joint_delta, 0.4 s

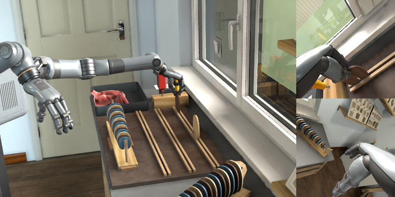R joints 80 61 -42 90 -111 92 -139, 605 -134 1209, 0 0 -100, 100 0 0, 96, tips 17 -13 122, 29 106 123, 6 107 125, -18 107 121. L joints -1 73 21 41 71 -47 -10, 328 907 930, 7 9 -99, -70 -71 -11, 4, tips 17 -34 124, 24 -54 125, 6 -55 125, -13 -40 66. Torso joints 661. Base. Camera 1608 -945 1727, -58 73 -34, 79 61 -5

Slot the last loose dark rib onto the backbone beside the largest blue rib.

R499501501501501500500500 L436527553564503459536496t505465483i498518491m500515491r500500497 B500500500
